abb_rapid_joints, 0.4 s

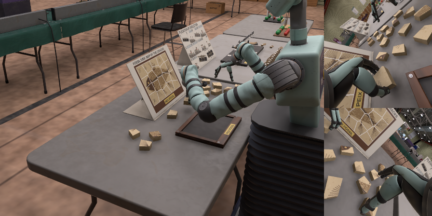R joints 20 26 9 133 68 -130 66, 451 -301 105, 0 0 -100, 100 -9 0, 81, tips 13 -10 103, 18 89 104, 3 90 105. L joints 59 20 -38 86 77 -84 13, 544 -29 58, 0 0 -100, -43 90 0, 45, tips 13 -10 104, 18 -69 105, 3 -68 105. Torso joints 182. Base. Camera -55 1443 771, 41 -80 -44, -88 -47 2
T_ROB_R: MoveAbsJ [19.5,25.7,9.0,132.9,68.1,-130.4,65.5], vmax, fine, tool0;
T_ROB_R: g_MoveTo 80.6;
T_ROB_R: Set_thumb [12.7,-10.4,103.3];
T_ROB_R: Set_index [17.8,89.0,104.3];
T_ROB_R: Set_middle [3.4,89.6,105.3];
T_ROB_L: MoveAbsJ [58.9,20.3,-38.4,85.6,76.8,-83.8,13.1], vmax, fine, tool0;
T_ROB_L: g_MoveTo 45.1;
T_ROB_L: Set_thumb [12.7,-10.5,104.3];
T_ROB_L: Set_index [17.7,-68.7,105.4];
T_ROB_L: Set_middle [3.3,-67.6,104.9];
Set_torso [181.8];
Set_base [0.0,0.0,0.0];

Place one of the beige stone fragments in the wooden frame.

T_ROB_R: MoveAbsJ [19.7,25.8,9.1,133.0,68.4,-130.8,65.8], vmax, fine, tool0;
T_ROB_R: Set_thumb [12.6,-10.3,103.3];
T_ROB_L: MoveAbsJ [51.2,34.4,-33.0,101.6,90.3,-90.0,9.3], vmax, fine, tool0;
T_ROB_L: g_MoveTo 29.5;
T_ROB_L: Set_thumb [13.7,-28.5,101.3];
T_ROB_L: Set_index [17.4,-56.0,104.0];
T_ROB_L: Set_middle [3.4,-61.0,103.7];
Set_torso [180.9];
Set_base [0.0,-0.3,0.0];
